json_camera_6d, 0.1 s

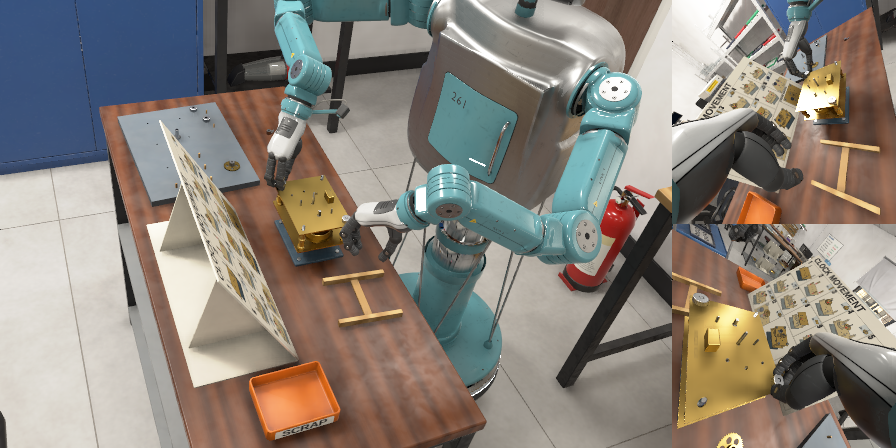R -114 -92 1436, -15 75 65, -44 54 -72, 8, tips 14 36 123, 24 62 125, 6 58 125. L 61 47 1230, -12 72 68, 92 35 -21, 33, tips 16 -23 124, 21 -71 126, 4 -71 126. Base. Camera 1892, 12 -72 -68
{"right": {"position": [-0.114, -0.092, 1.436], "rotation": [0.887, 0.389, -0.248, -0.438, 0.541, -0.718], "gripper": 0.008, "thumb": [0.014, 0.036, 0.123], "index": [0.024, 0.062, 0.125], "middle": [0.006, 0.058, 0.125]}, "left": {"position": [0.061, 0.047, 1.230], "rotation": [0.385, -0.601, 0.701, 0.915, 0.346, -0.207], "gripper": 0.033, "thumb": [0.016, -0.023, 0.124], "index": [0.021, -0.071, 0.126], "middle": [0.004, -0.071, 0.126]}, "base": [0.000, 0.000, 0.000]}

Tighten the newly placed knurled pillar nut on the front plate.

{"right": {"position": [-0.113, -0.090, 1.434], "rotation": [0.623, 0.590, -0.513, -0.765, 0.323, -0.557], "gripper": 0.000, "thumb": [0.017, 0.051, 0.118], "index": [0.023, 0.055, 0.123], "middle": [0.006, 0.050, 0.121]}, "left": {"position": [0.062, 0.047, 1.229], "rotation": [0.385, -0.600, 0.701, 0.915, 0.346, -0.206], "gripper": 0.034, "thumb": [0.015, -0.022, 0.125], "index": [0.021, -0.071, 0.126], "middle": [0.004, -0.071, 0.126]}, "base": [0.000, 0.000, 0.000]}
